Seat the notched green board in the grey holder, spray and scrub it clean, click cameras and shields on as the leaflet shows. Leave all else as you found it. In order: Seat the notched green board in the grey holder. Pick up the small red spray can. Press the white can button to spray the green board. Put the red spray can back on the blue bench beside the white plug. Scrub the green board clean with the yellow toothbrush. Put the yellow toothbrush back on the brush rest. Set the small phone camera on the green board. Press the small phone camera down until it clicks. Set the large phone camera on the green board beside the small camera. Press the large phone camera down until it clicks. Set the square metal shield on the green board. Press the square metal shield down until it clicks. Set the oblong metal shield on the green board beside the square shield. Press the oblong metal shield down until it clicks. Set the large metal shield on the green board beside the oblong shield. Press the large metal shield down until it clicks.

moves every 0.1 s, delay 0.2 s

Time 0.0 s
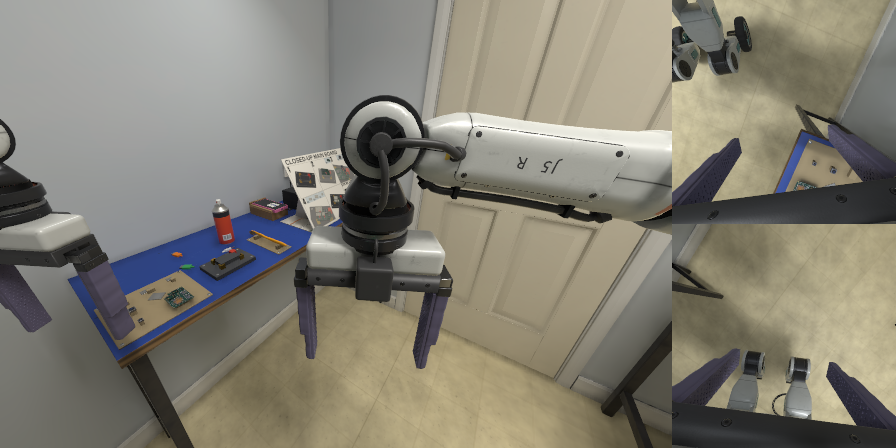C524 R511571302500600500600500491128e584514286 L408570312500600500400500509128e374508245 E505525

hold
R500497500 L500497500
R500491500e500491500 L500491500e500491500
R500483500e500482500 L500482500e500482500
R500477500e500478500 L500477500e500478500
R500475500e500478499 L500475500e501477500
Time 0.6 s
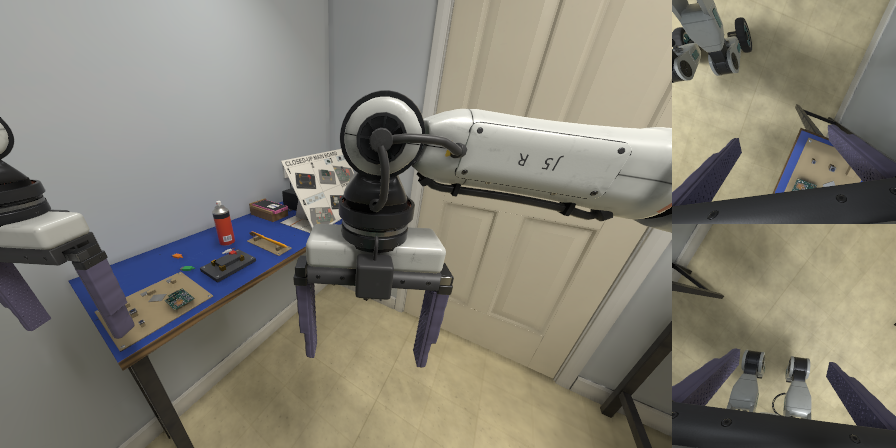C524 R511570302500600500600500491128e584515285 L408570312500600500400500509128e375509245 E505525

R500477500e500479500 L500478500e501479500
R500481500e500480500 L500481500e500481500
R500486500e501483501 L500486500e499483500
Re501490501 Le498490500
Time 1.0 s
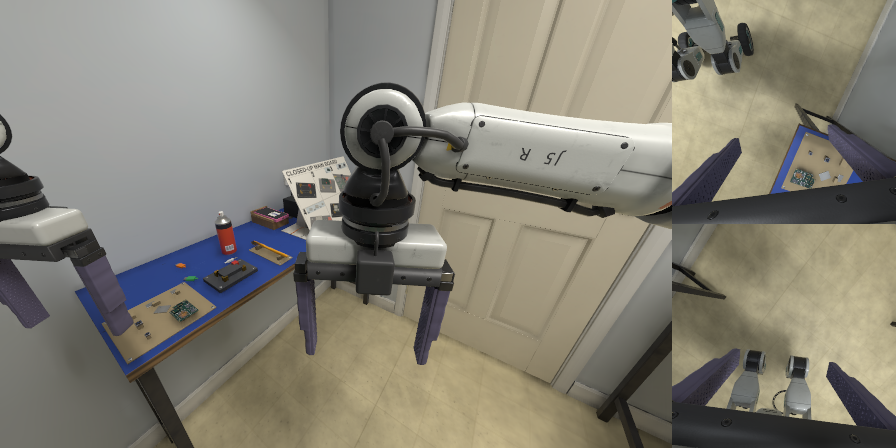C524 R511569302500600500600500491128e583515285 L408569312500600500400500509128e375508245 E505525

hold
hold
hold
hold
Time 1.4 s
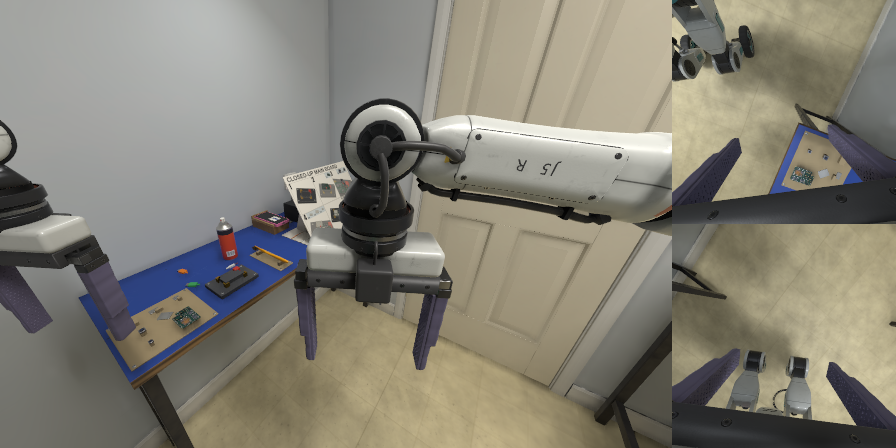C524 R511571302500600500600500491128e584514286 L408571312500600500400500509128e374508245 E505525

B500500499
B500500490
B500500474
B500500457
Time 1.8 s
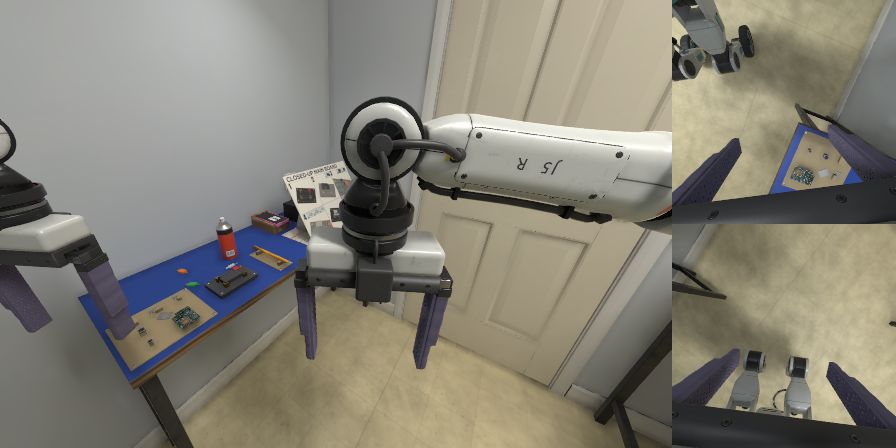C524 R511571302500600500600500491128e584514286 L408571312500600500400500509128e374508245 E505525

L501500501 B500500445
R501500500 L501500501 B500500439
B500500440
B500500448
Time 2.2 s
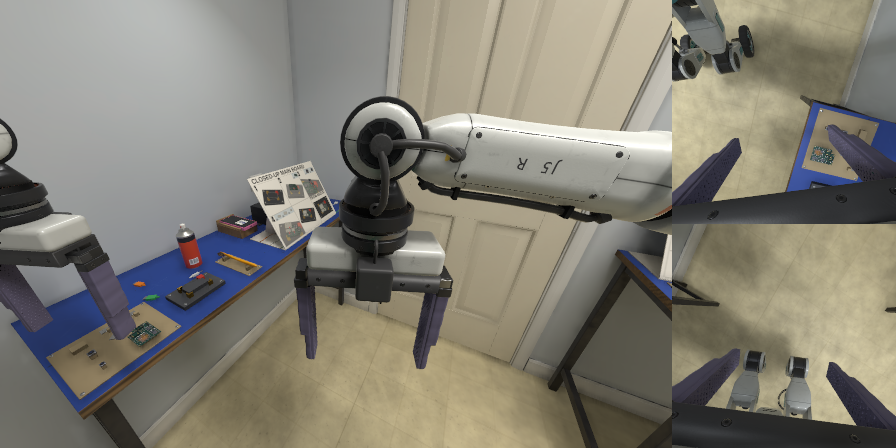C524 R511571302500600500600500491128e582514288 L408571312500600500400500509128e374508242 E505525

B500500462
B500500480
L499500499 B502500495
R499500500 B507500503
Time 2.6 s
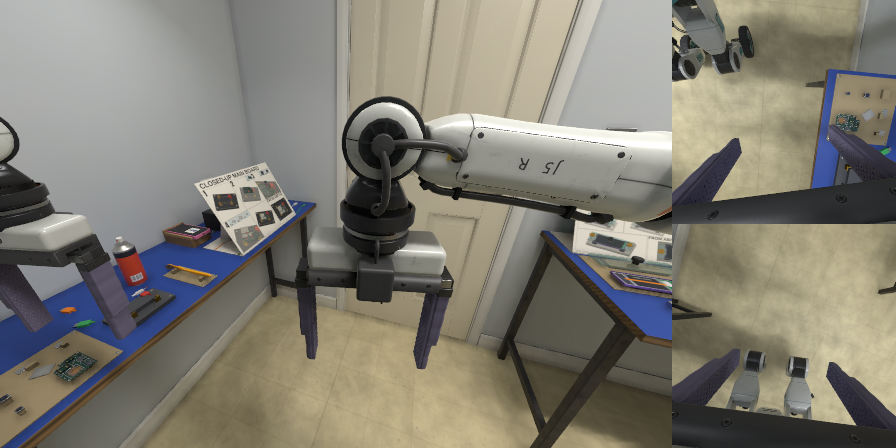C524 R511571302500600500600500491128e583515286 L408570312500600500400500509128e374508244 E505525

B514500507
B521500509
R500500501 B528500511
B535501513
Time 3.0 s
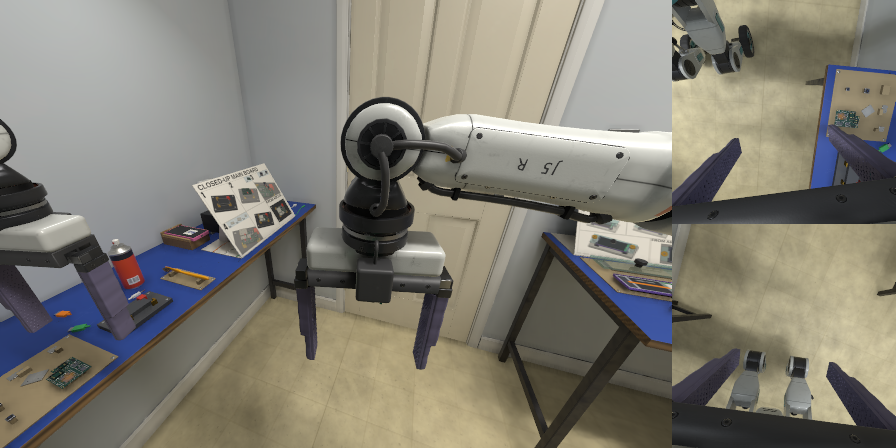C524 R511571302500600500600500491128e584515284 L408570312500600500400500509128e374508245 E505525

B541501515
B547501518
L500500500 B552501520
L499500500 B556501522
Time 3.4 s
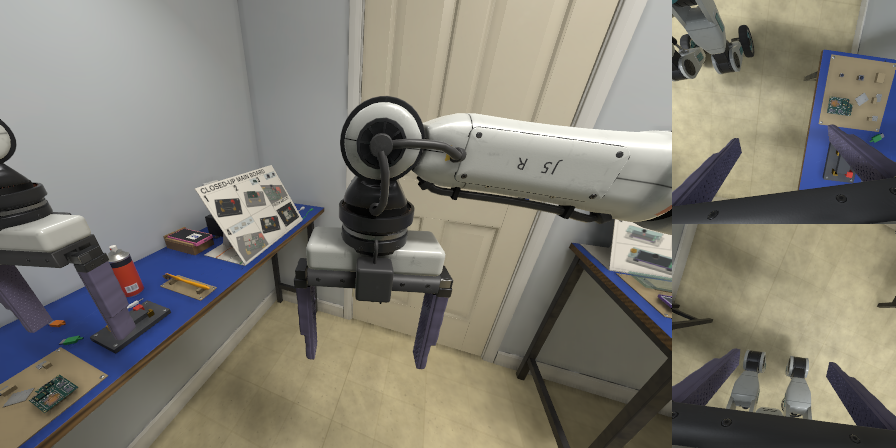C524 R511571302500600500600500491128e584514283 L408571312500600500400500509128e374508243 E505525

B560501524
B564501525
B566501526
B568502526
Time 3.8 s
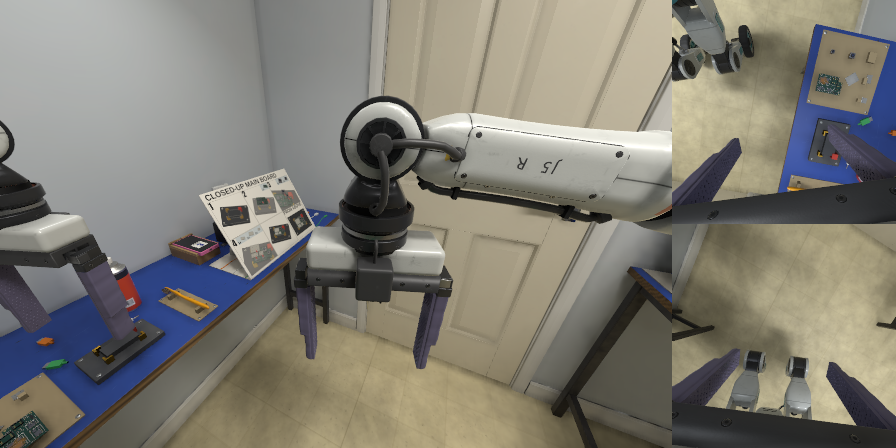C524 R511571302500600500600500491128e584514281 L408570312500600500400500509128e374508243 E505525

R499500500 B569502527
B570502527
B570502527
B569502527
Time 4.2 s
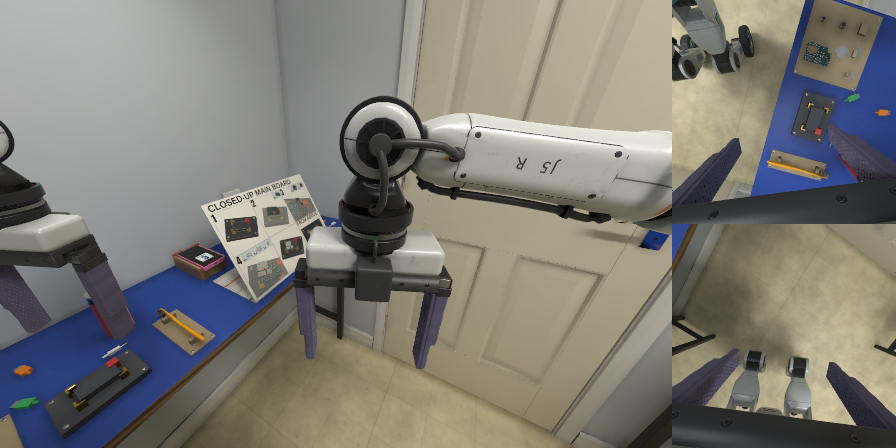C524 R511571302500600500600500491128e584514281 L408570312500600500400500509128e374508242 E505525

B566501526
B564501525
B561501524
B557502522
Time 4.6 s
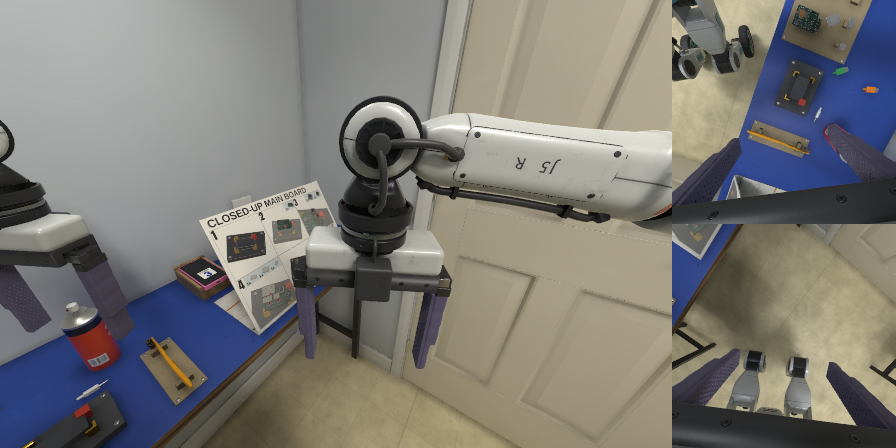C524 R511571302500600500600500491128e584514281 L408570312500600500400500509128e374508243 E505525

B552501520
B547501519
R501500499 B541501517
B535500514
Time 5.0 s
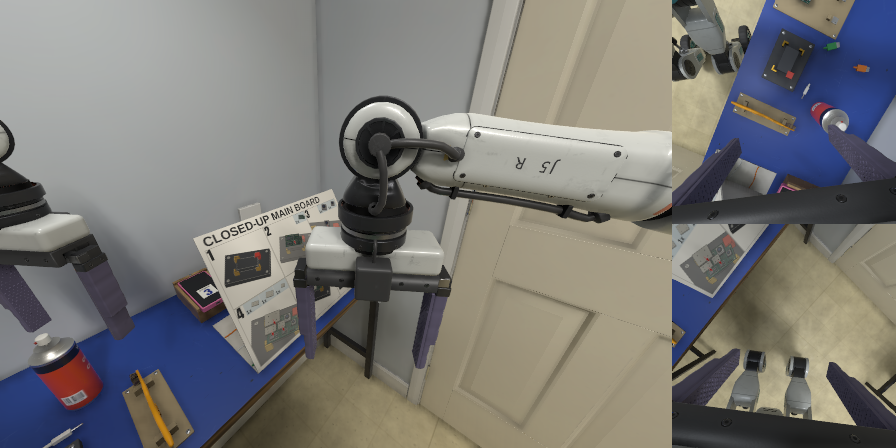C524 R511571302500600500600500491128e584514282 L408571312500600500400500509128e374508243 E505525

B529500511
B522500508
B515500506
B508500503
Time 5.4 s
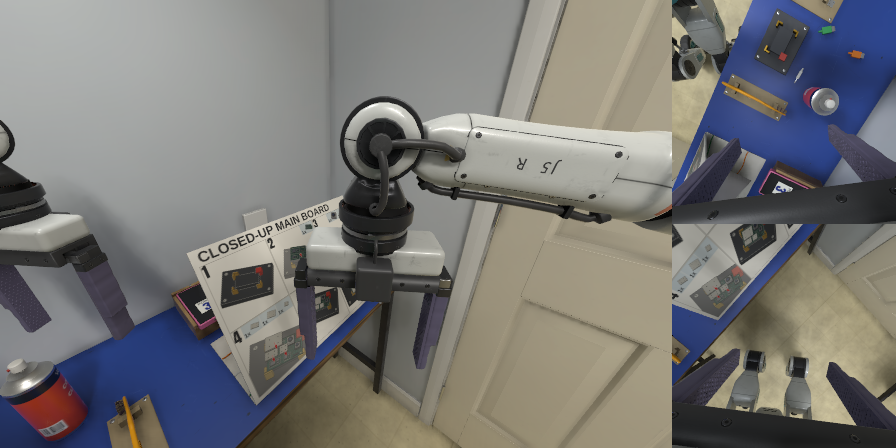C524 R511571302500600500600500491128e584514284 L408570312500600500400500509128e374508244 E505525

B502500503
B499500508
B499500518
B500500528
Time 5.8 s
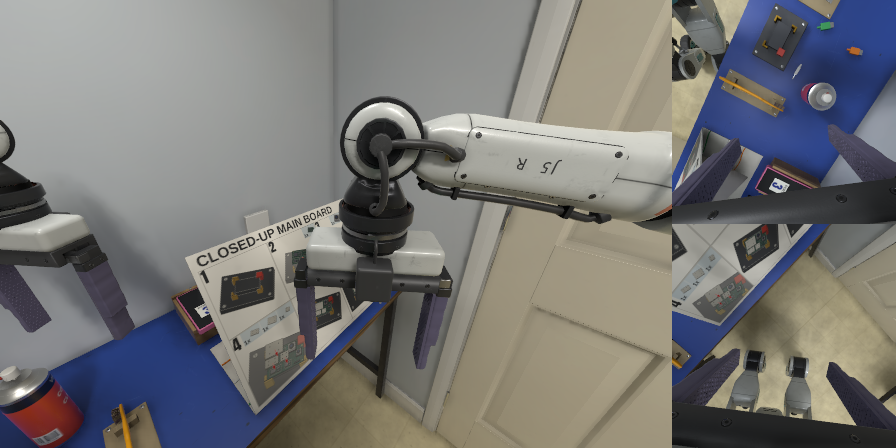C524 R511571302500600500600500491128e584514285 L408570312500600500400500509128e374508245 E505525

R499500501 B501500536
B501500544
B500500552
L499500499 B500500559
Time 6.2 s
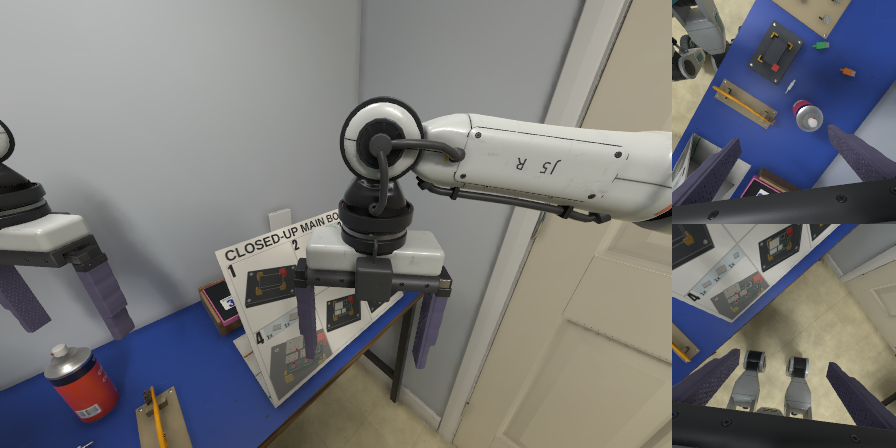C524 R511571302500600500600500491128e585514284 L408570312500600500400500509128e375508247 E505525

B500500564
B500500569
R499500500 B500500574
B500500577
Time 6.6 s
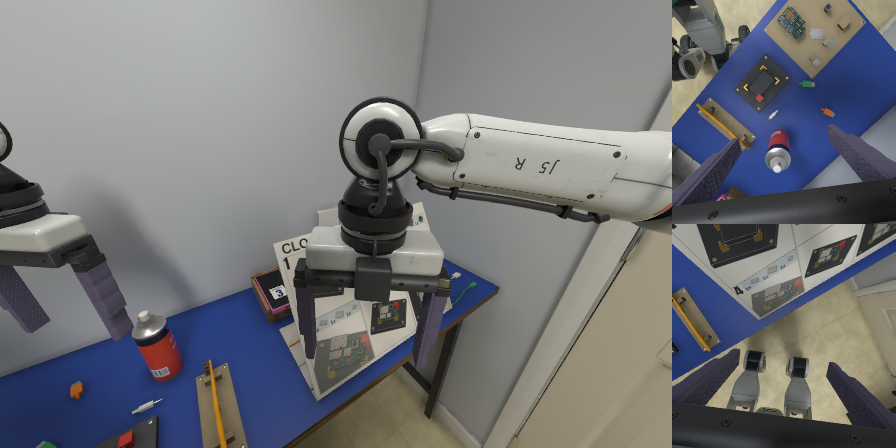C524 R511571302500600500600500491128e585514283 L408570312500600500400500509128e375509248 E505525

B500500578
L500500499 B500500578
B500500578
B500500577
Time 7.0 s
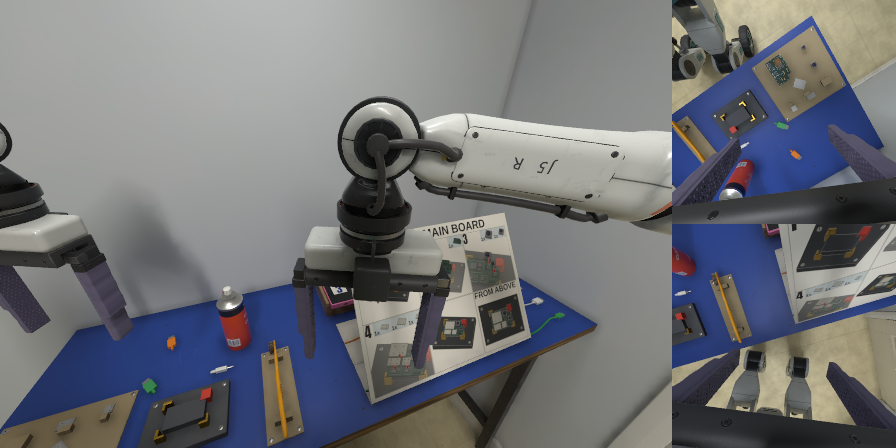C524 R511571302500600500600500491128e585514283 L408570312500600500400500509128e375509249 E505525

B500500574
B500500570
B500500565
B500500559
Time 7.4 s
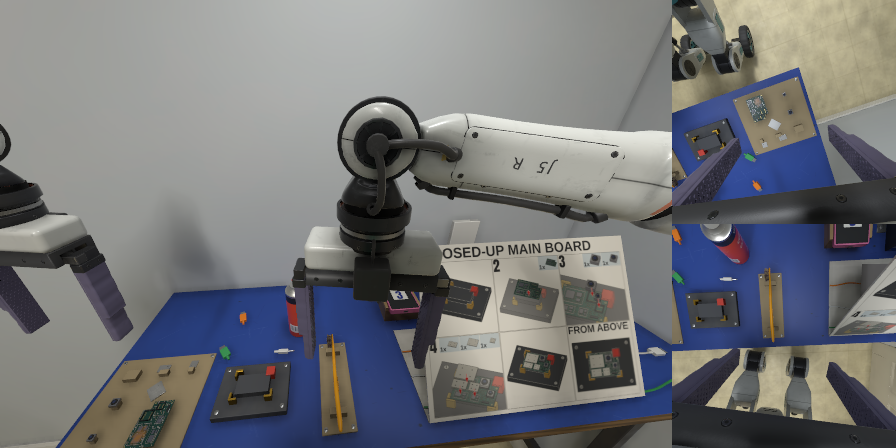C524 R511571302500600500600500491128e585514284 L408570312500600500400500509128e375509248 E505525

R501500500 B500500552
L501500501 B500500545
B500500537
B500500529
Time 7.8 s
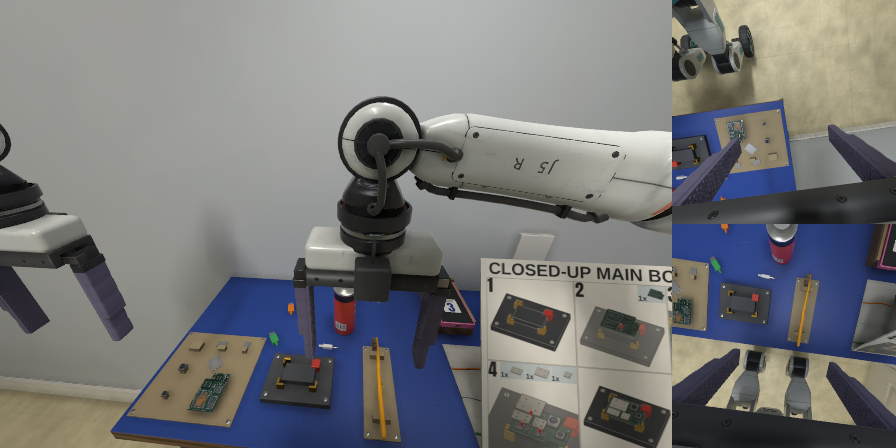C524 R511571302500600500600500491128e585514284 L408571312500600500400500509128e375509247 E505525

B500500520
B500500510
R501500500 L501500501
hold
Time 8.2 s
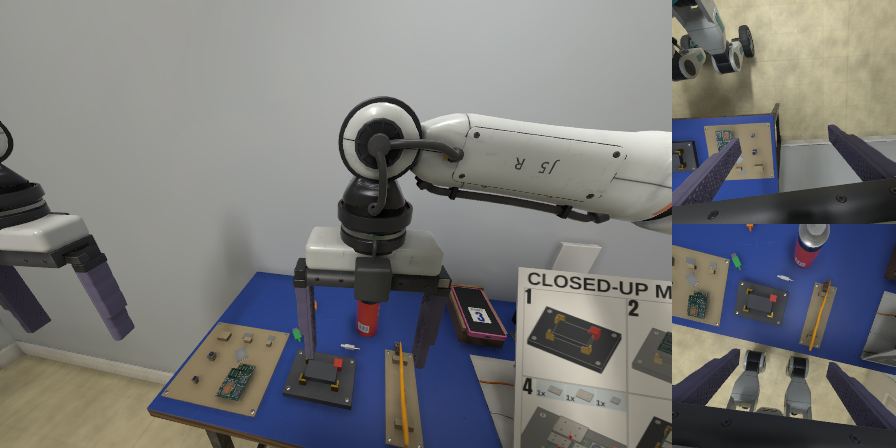C524 R511571302500600500600500491128e584514286 L408571312500600500400500509128e374509245 E505525

hold
hold
E500502
E497518
E492545
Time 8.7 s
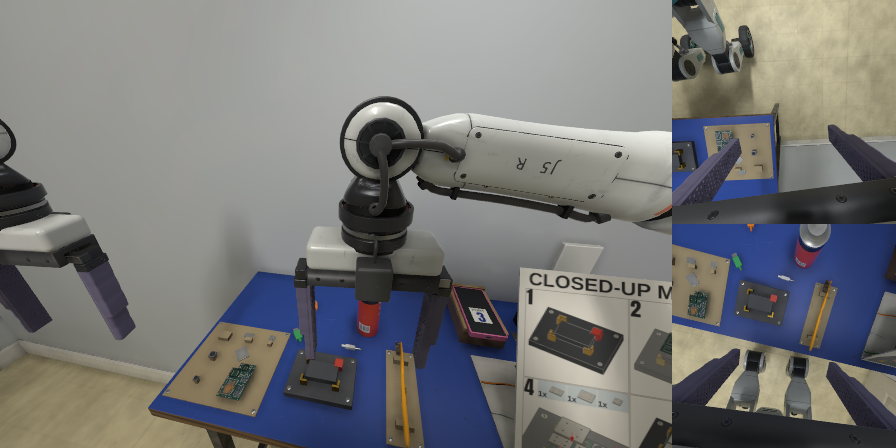C524 R511571302500600500600500491128e584514286 L408571312500600500400500509128e374508245 E505525

E488568
E488574
E491556
hold
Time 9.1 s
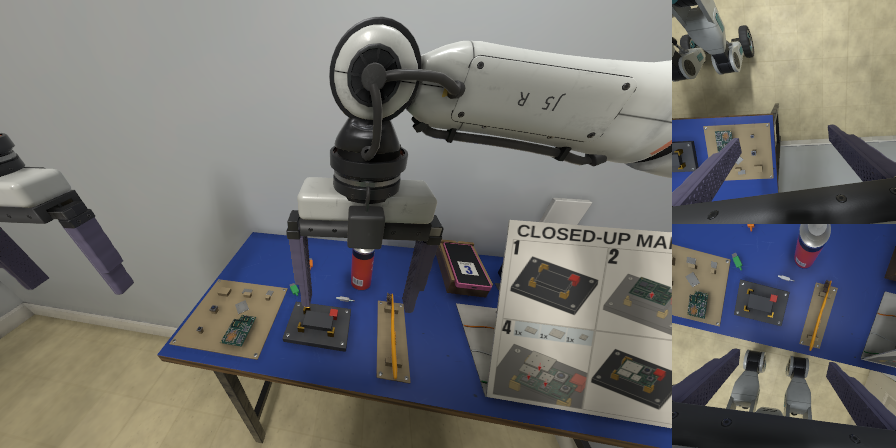C535 R509566304500600500600500495128e582510290 L406566311500600500400500506128e374504243 E503536

hold
hold
hold
hold
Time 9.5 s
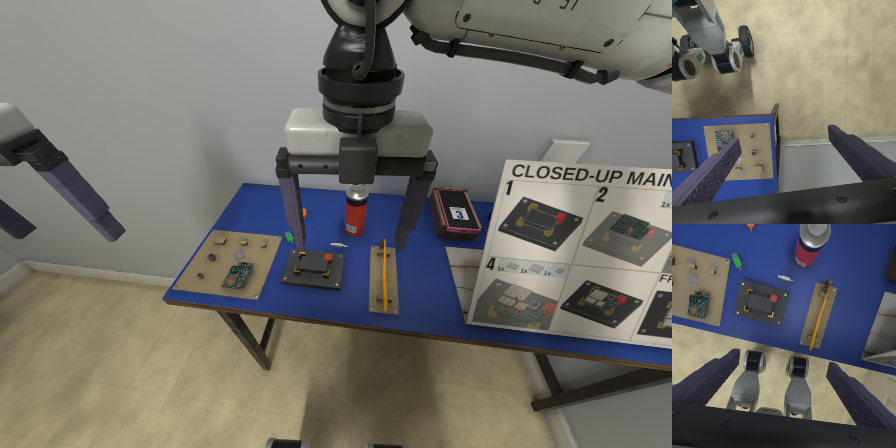C544 R507563306500600500600500497128e580507293 L404563310500600500400500503128e374501241 E502545

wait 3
L499500499500499500500
L497501498500498499500
L495501497500498499500
L494501497501497498500e497504492
L493502496501495497500e496505490
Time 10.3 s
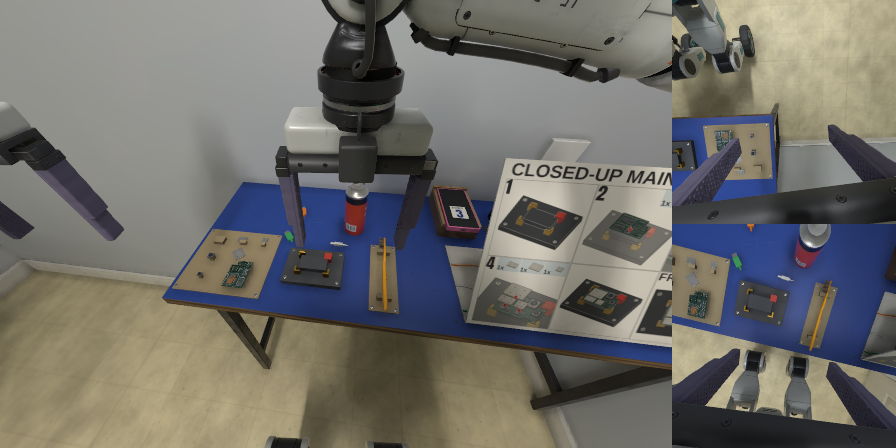C544 R507563306500600500600500497128e580507293 L403563310501600500400501502128e373502241 E502545

L492503494500494497500e494509490
L492504494500494497500e494511490
L493506494501494496500e494513489
L494507494501494495500e493516489
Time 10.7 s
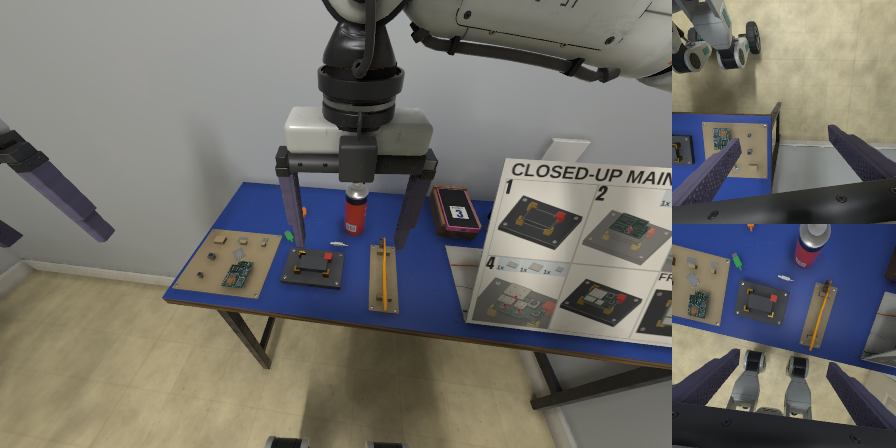C544 R507563306500600500600500497128e580507293 L400564308505600501400505495128e371505237 E502545

L495508494500494495500e493517491
L498510494500494494500e493520491
L501511495500495493500
L504512497499496493500
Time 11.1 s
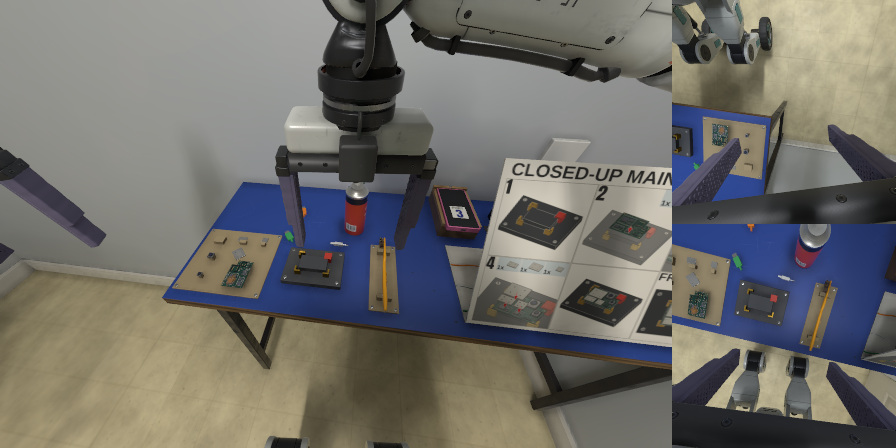C544 R507563306500600500600500497128e580507293 L397567305512599503402512486128e368512232 E502545

L508513499499497493500e496521501
L512513500499498493500e496526504
L516512501499499493500e497526508
L520511503499500493500e497525511
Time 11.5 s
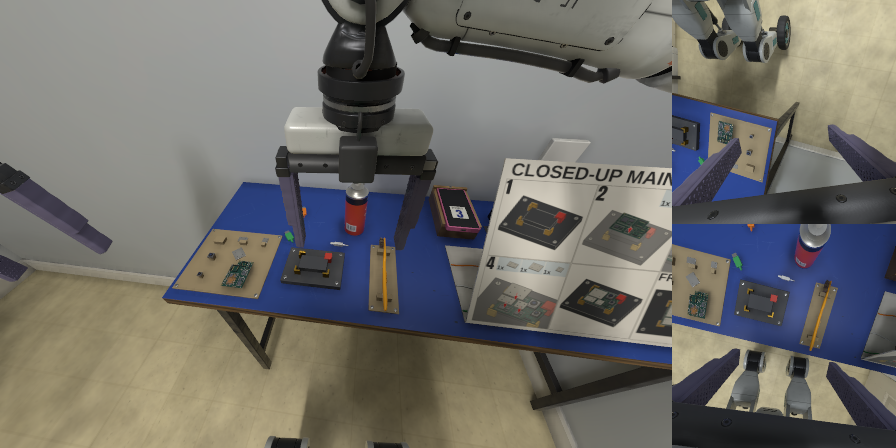C544 R507563306500600500600500497128e580507293 L399572304523597504405523479128e365522230 E502545

L523510505499501494500e500524516
L526509507499503495500e500523519
L528507507499505495500e502521523
Re500501500 L529504508499506497500e504514524
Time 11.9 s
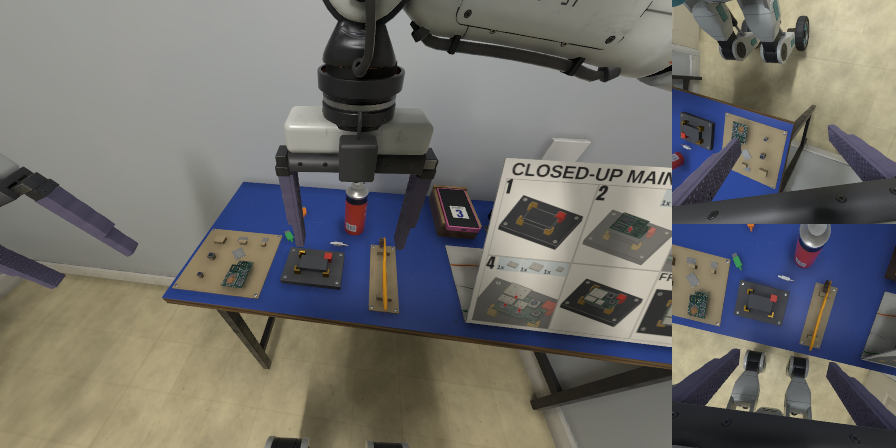C544 R507563306500600500600500497128e580507293 L408577305533594502408533479128e364533234 E502545

L530501508499506498500e505508526
L530498508500506500500e507505528
L529498507500507501500e508502528
L527497506500508503500e509498528
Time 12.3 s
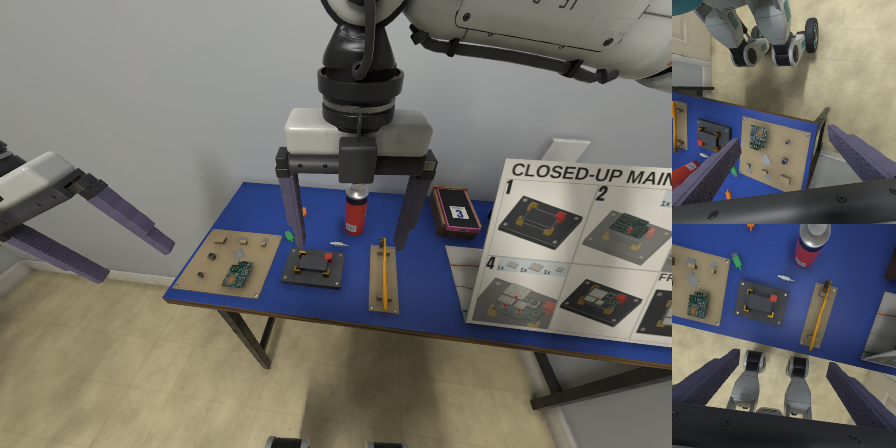C544 R507563306500600500600500497128e580507293 L421579309538593498408537486128e366540245 E502545

L524495506501507504500e509492526
L522494505501507505500e510490525
L519493504502506506500e510488523
Re501500500 L516494504502506507500e510485520
